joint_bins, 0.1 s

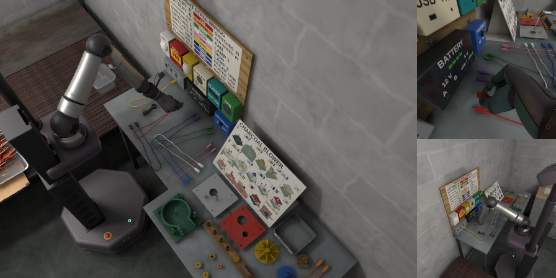R joints -21 58 -13 103 86 -35 28, 607 -37 58, 62 0 -79, -1 -100 0, 1, tips 15 35 124, 16 56 126, 6 45 63, -10 42 56, -22 41 51. Torso joints 753. Base. Camera 27 -1000 1634, 32 39 -87, 79 -61 1

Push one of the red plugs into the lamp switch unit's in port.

125 128 134 121 140 120 117 0 129 129 128 128 127 127 128 128 128 128 128 128 128 128 128 128 128 128 128
